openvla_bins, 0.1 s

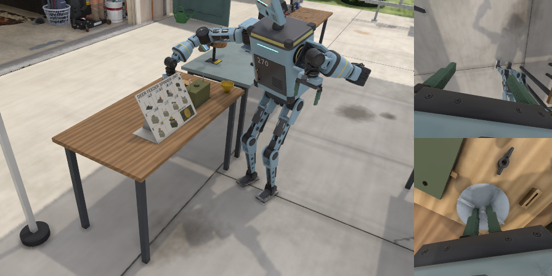R -264 -350 2497, -6 83 56, 93 -15 33, 17. L 488 -198 1697, -5 83 56, -64 -45 62, 110. Base. Camera 1134, 5 -83 -55

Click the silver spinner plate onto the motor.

128 123 125 128 128 128 1 128 128 128 128 128 128 255 128 128 128
